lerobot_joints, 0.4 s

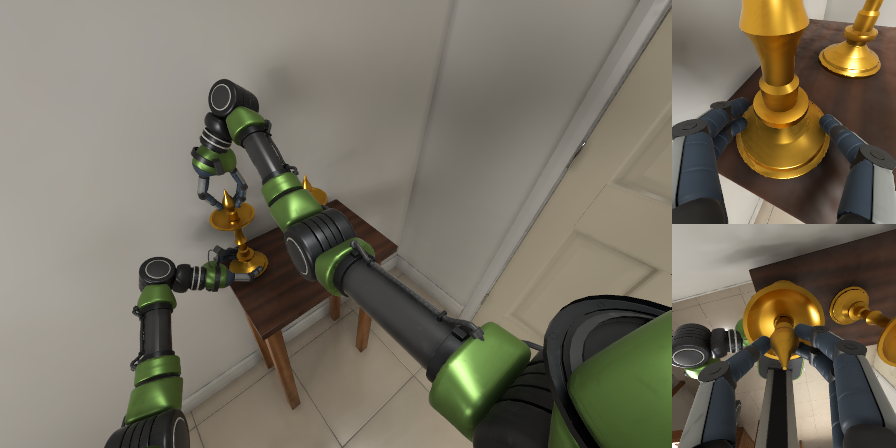R joints -15 72 51 43 -111 115, 725 24 1051, 0 0 -100, 17 -99 0, 24, tips 0 -22 147, 12 20 148, -12 18 148. L joints 0 30 74 66 -98 24, 720 28 829, 59 -66 -46, -78 -62 -11, 79, tips 0 49 145, 12 -46 147, -12 -49 146. Torso joints 466. Base. Camera 112 -29 1478, 69 -26 -67, -36 -93 0
{"right_j1.pos": -15.0, "right_j2.pos": 71.5, "right_j3.pos": 50.9, "right_j4.pos": 43.1, "right_j5.pos": -111.2, "right_j6.pos": 115.4, "right_grip.pos": 19, "right_thumb_x.pos": 0.0, "right_thumb_y.pos": -22.4, "right_thumb_z.pos": 146.6, "right_index_x.pos": 11.5, "right_index_y.pos": 19.7, "right_index_z.pos": 148.3, "right_middle_x.pos": -11.5, "right_middle_y.pos": 18.1, "right_middle_z.pos": 148.4, "left_j1.pos": -0.2, "left_j2.pos": 29.6, "left_j3.pos": 73.6, "left_j4.pos": 65.9, "left_j5.pos": -97.9, "left_j6.pos": 24.1, "left_grip.pos": 63, "left_thumb_x.pos": 0.0, "left_thumb_y.pos": 49.0, "left_thumb_z.pos": 145.3, "left_index_x.pos": 11.5, "left_index_y.pos": -46.1, "left_index_z.pos": 147.0, "left_middle_x.pos": -11.5, "left_middle_y.pos": -49.0, "left_middle_z.pos": 146.2, "t1.pos": 465.9, "forward.pos": 0.0, "left.pos": 0.0, "turn_left.pos": 0.0}

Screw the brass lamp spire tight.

{"right_j1.pos": -17.7, "right_j2.pos": 62.7, "right_j3.pos": 70.1, "right_j4.pos": 19.7, "right_j5.pos": -96.8, "right_j6.pos": 157.5, "right_grip.pos": 7, "right_thumb_x.pos": 0.0, "right_thumb_y.pos": -8.8, "right_thumb_z.pos": 140.4, "right_index_x.pos": 11.5, "right_index_y.pos": 8.8, "right_index_z.pos": 143.4, "right_middle_x.pos": -11.5, "right_middle_y.pos": 8.4, "right_middle_z.pos": 143.5, "left_j1.pos": -0.2, "left_j2.pos": 29.5, "left_j3.pos": 73.1, "left_j4.pos": 65.6, "left_j5.pos": -97.8, "left_j6.pos": 23.9, "left_grip.pos": 62, "left_thumb_x.pos": 0.0, "left_thumb_y.pos": 48.6, "left_thumb_z.pos": 145.9, "left_index_x.pos": 11.5, "left_index_y.pos": -46.5, "left_index_z.pos": 147.0, "left_middle_x.pos": -11.5, "left_middle_y.pos": -46.5, "left_middle_z.pos": 146.5, "t1.pos": 465.6, "forward.pos": 0.0, "left.pos": 0.0, "turn_left.pos": 0.0}
